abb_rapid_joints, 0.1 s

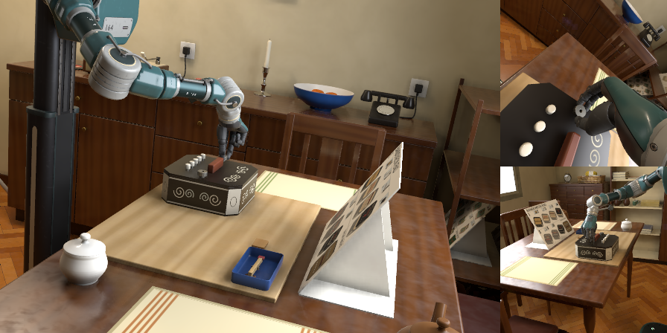R joints 58 25 -82 88 87 -55 -46, 461 82 878, 0 -1 -100, -17 99 -1, 16, tips 14 30 124, 24 62 126, 6 59 125, -9 41 57, -21 40 52. Torso joints 788. Base. Camera 1114 -1374 1321, -35 89 -28, 91 40 13
MoveAbsJ [57.8,24.8,-81.8,88.1,86.5,-55.5,-46.0], vmax, fine, tool0;
g_MoveTo 15.9;
Set_thumb [13.8,29.8,124.2];
Set_index [23.5,62.3,125.7];
Set_middle [5.5,59.1,124.8];
Set_ring [-9.5,40.9,57.2];
Set_little [-21.1,40.0,51.9];
Set_torso [787.7];
Set_base [0.0,0.0,0.0];

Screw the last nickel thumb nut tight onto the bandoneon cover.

MoveAbsJ [52.1,28.5,-78.2,98.3,63.1,-50.9,-12.1], vmax, fine, tool0;
g_MoveTo 1.0;
Set_thumb [18.2,47.1,119.1];
Set_index [21.9,51.8,122.5];
Set_middle [5.4,51.4,121.6];
Set_ring [-9.5,41.2,56.6];
Set_little [-20.8,40.2,51.7];
Set_torso [785.8];
